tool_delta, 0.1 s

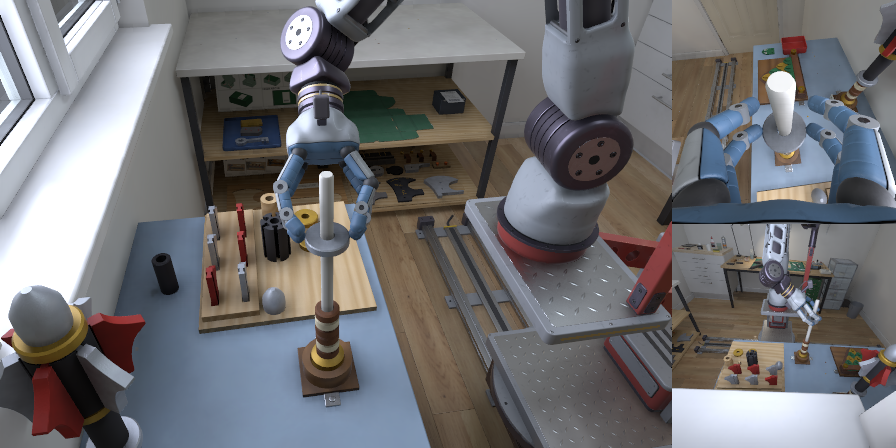R -9 377 459, 6 61 -79, -100 1 -7, 53, tips 18 -35 147, 18 35 147, -18 35 147, -18 -35 147. Base. Camera 686, 0 63 78, 100 -1 0

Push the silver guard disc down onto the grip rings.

R455501535500500500501t500499500i500500500m500500499r500501499 B500500500
